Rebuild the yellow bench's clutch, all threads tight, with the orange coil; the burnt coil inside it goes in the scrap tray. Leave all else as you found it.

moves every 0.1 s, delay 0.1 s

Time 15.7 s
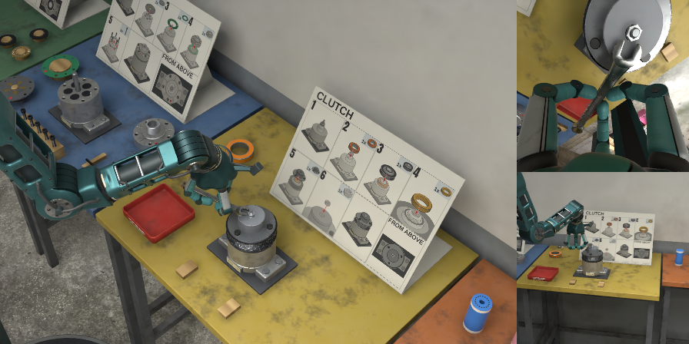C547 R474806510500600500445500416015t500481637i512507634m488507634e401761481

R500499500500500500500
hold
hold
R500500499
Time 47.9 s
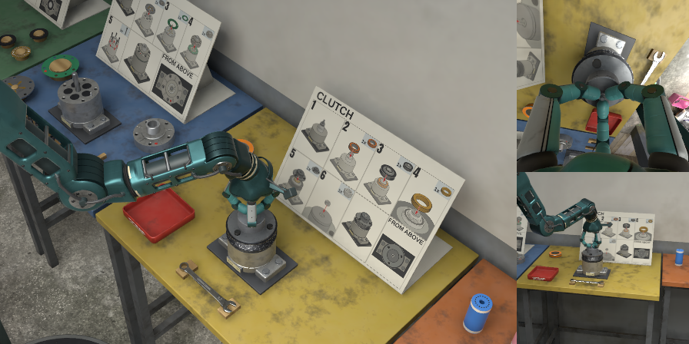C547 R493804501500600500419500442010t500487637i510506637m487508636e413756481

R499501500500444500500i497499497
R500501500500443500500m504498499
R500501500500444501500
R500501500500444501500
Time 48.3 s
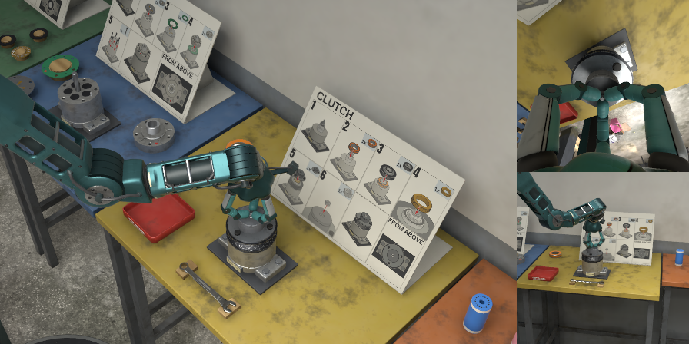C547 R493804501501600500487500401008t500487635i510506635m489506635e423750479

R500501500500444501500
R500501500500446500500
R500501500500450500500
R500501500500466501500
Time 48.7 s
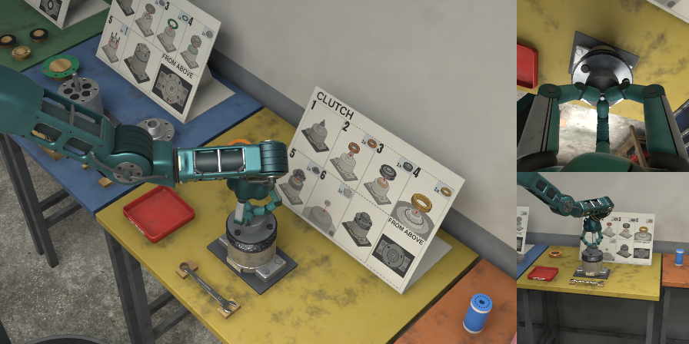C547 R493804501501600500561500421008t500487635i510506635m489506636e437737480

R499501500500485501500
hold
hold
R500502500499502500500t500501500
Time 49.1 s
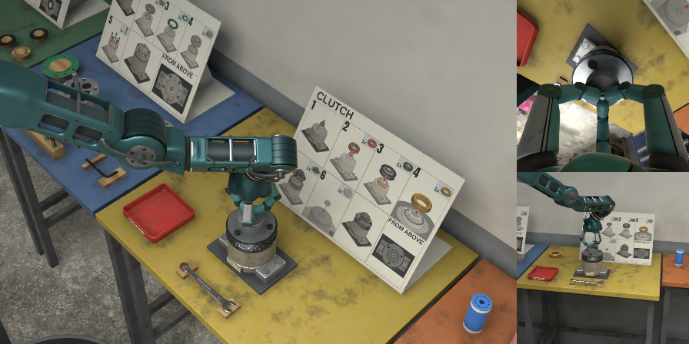C547 R493804501500600501577501436008t500487635i510506636m489506636e443729483

R500502500499503500500i499499499m501499499
R500502500500504500500t500499500i501500500m499500500
R500502499500508500500m499501500
R500502499500526500500t500497500i502501500m498501500
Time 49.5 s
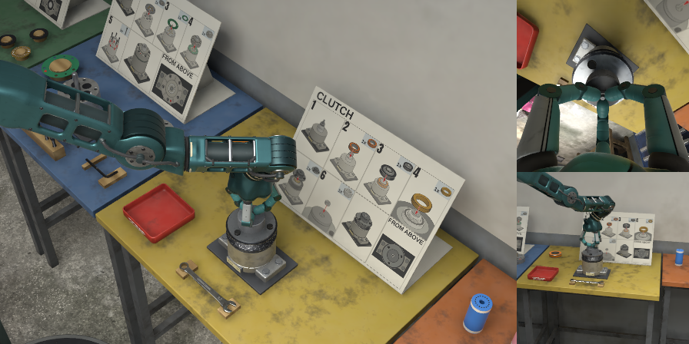C547 R493804501500600501574501433009t500487635i511506635m489506635e444729482

R500501499500545500500t500497500i502501500m497502500
R500500500500555500500t500497500i503501500
R500499500500557499500t500498500
R499500500500557499500i502501500
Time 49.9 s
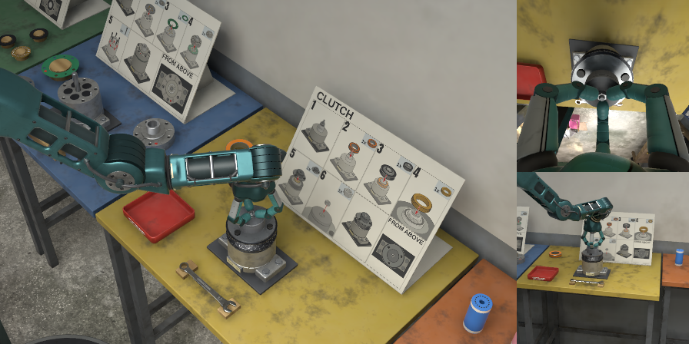C547 R493804501499600500521500402015t500483635i513508635m486508635e433741479

R499500500500557500500t500500501i502501501m499501501
R500500501501556500500t500500501
R500500501500556499500
R499500501500556499500
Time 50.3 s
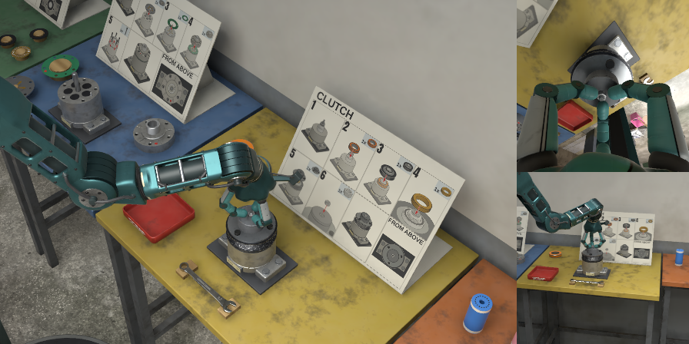C547 R493804500499600500442500418018t500483636i515509636m485508636e419752479

R500500501500553499500
R501500501500533499500t500499501
R501500501500512500500
hold
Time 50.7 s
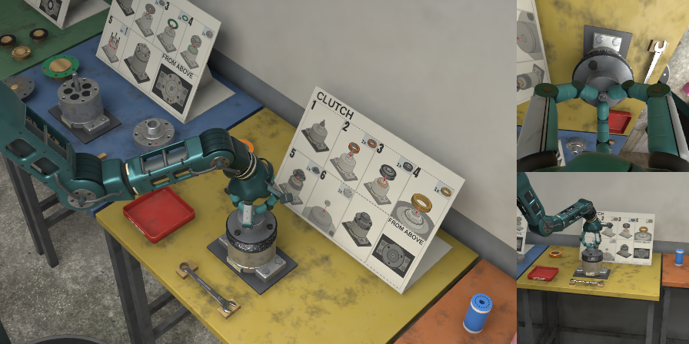C547 R493804501501600501406501466018t500482636i515509636m485509636e412756482

hold
hold
hold
R499499500
R499500500
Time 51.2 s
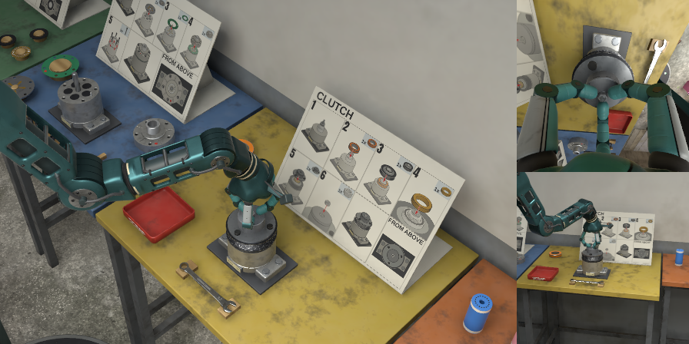C547 R493804501500600501406500466018t500482637i515509636m485509636e413756482

hold
hold
hold
R499500500499499500500t500505500i496498500m504498500
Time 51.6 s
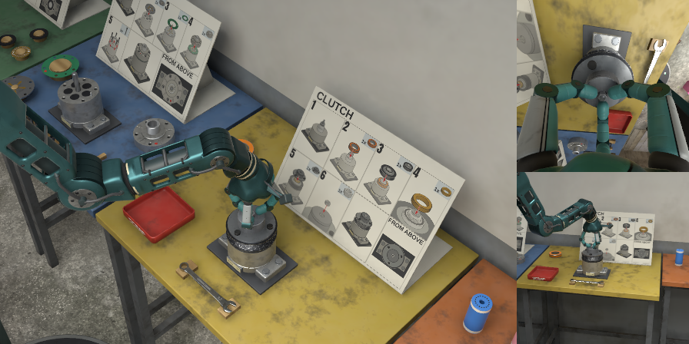C547 R493804501500600501406500466018t500482637i515509636m485509636e412756482

R499500500499497500500
R500500500499496500500t500505500i496498500m504498500
R500500500500493500500t500500499i496498500m504497500
R500500499500476500500t500499499i496498500m501500500
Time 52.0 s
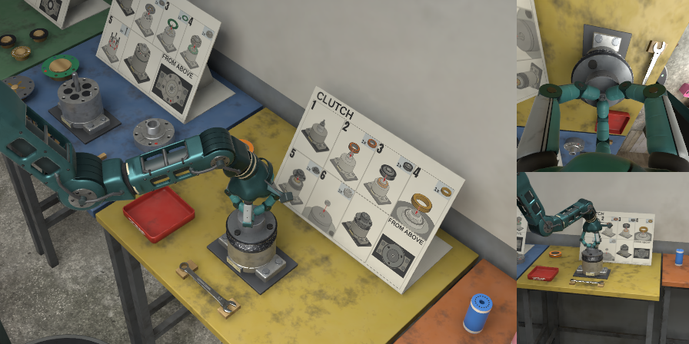C547 R493804501500600499408500461011t500486637i512507636m488507637e412756482

R500500499500456500500t500502499i499499499m502499499
R500500499500446500500t500506497i496497496m505497496
R501500500500444500500t500509495i492495493m509495493
R501500500500443501500t500509495i491495493m510494492
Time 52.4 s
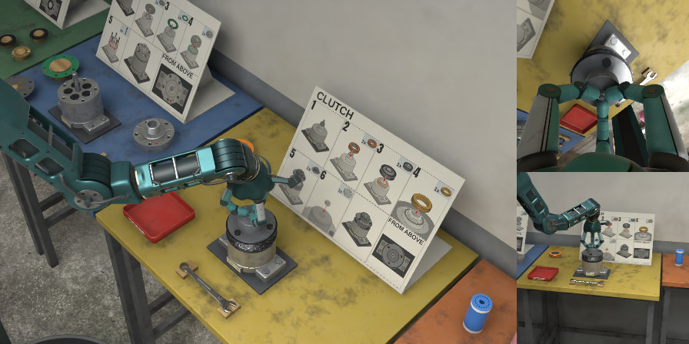C547 R493804501500600499447499415009t500486636i511506636m490506636e417754480

R500500500501443501500
R500500500501444500500
R500500500500444500500i491494493
R500500500500446500500
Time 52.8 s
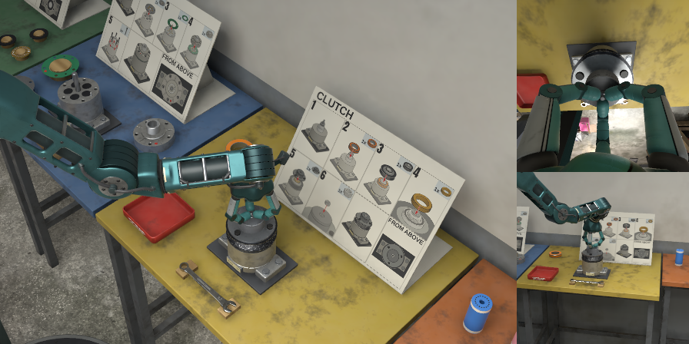C547 R493804501501600500527500404008t500487636i511506636m490506636e430744479

R500500500500449501500
R500500500500466501500
R499500500500486501500
R499500500500497500500
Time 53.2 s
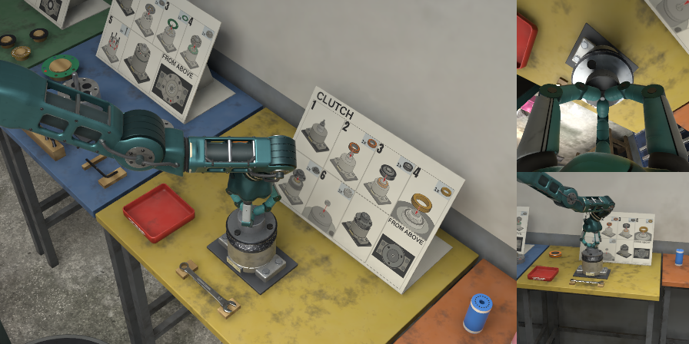C547 R493804501500600500577500436008t500487636i511506636m490506636e443729482

Rt500506496i491494493m508495494
Rt500507495i490494492m509494493
Rt500506496i492495493m508495494
R500501500500501500500t500502499i496498498m503498498
R499500500500503500500t500499500i501500500m499500500
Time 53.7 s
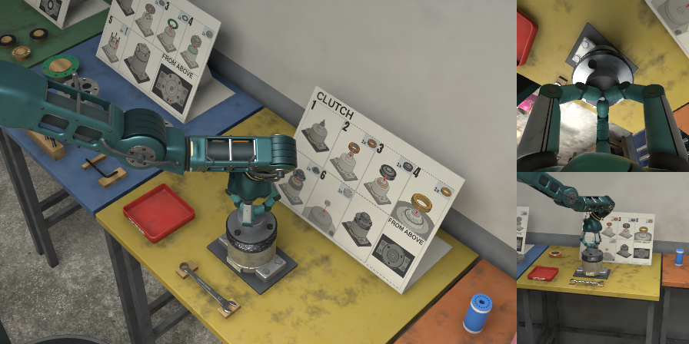C547 R493804501500600500577500436008t500487636i511506636m490506636e443729483

R499500500500504500500
R500501500500505500500t500498500i502501500m498501500
R501501500500521500500t500497500i502501500m498501500
R501501500500542500500t500496500i503502500m496502500
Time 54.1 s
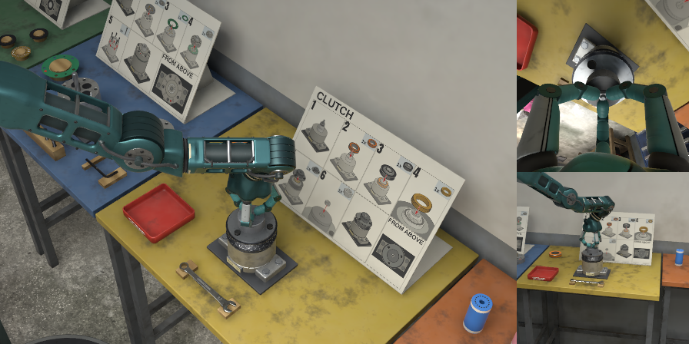C547 R493804501500600500572500431011t500486636i512507636m488507636e443730482

R499500499500553499500t500496500
R499500500500555499500t500498500
R499500500500556500500
R500500500501557500500
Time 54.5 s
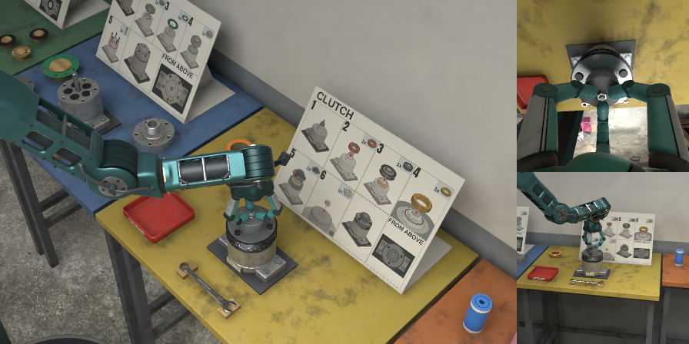C547 R493804501500600499505499400018t500482636i515509637m485509636e430744479

R499500501500556499500
R499500501500556499500
R499500501500556499500
R500500500500555499500
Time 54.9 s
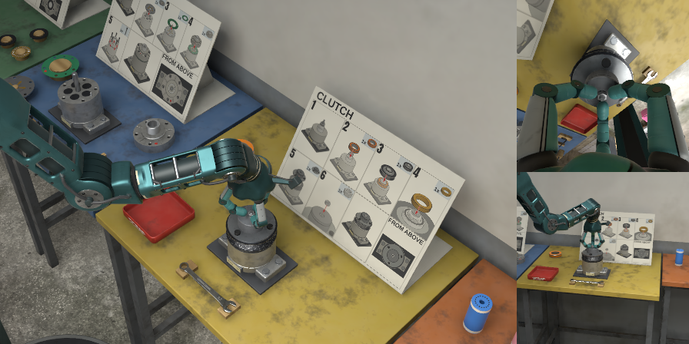C547 R493804501500600500430500429019t500482636i515509637m485509636e417754480

R500500501500538499500
R501500501500516499500
hold
hold
